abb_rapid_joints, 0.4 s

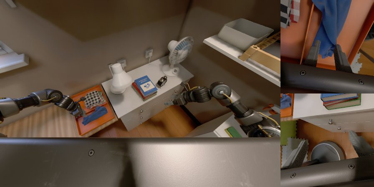R joints 22 47 -30 118 -69 -17 84, 433 -209 249, 23 60 -76, 69 -65 -30, 90. L joints 51 63 -92 88 -51 -5 56, 384 457 97, -3 -17 -98, -80 -58 13, 31. Torso joints 943. Base. Head 0 58. Camera 119 0 844, 53 0 -85, 0 -100 0
T_ROB_R: MoveAbsJ [21.8,47.3,-29.8,117.9,-69.3,-16.9,84.4], vmax, fine, tool0;
T_ROB_R: g_MoveTo 90.0;
T_ROB_L: MoveAbsJ [51.1,62.9,-91.6,87.9,-50.6,-5.5,56.1], vmax, fine, tool0;
T_ROB_L: g_MoveTo 31.1;
Set_torso [943.1];
Set_base [0.0,0.0,0.0];
Set_head [0.0,58.1];

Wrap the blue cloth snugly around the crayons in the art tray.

T_ROB_L: MoveAbsJ [53.5,54.5,-89.6,70.9,-59.7,7.2,64.3], vmax, fine, tool0;
T_ROB_L: g_MoveTo 34.1;
Set_base [0.1,0.0,0.0];
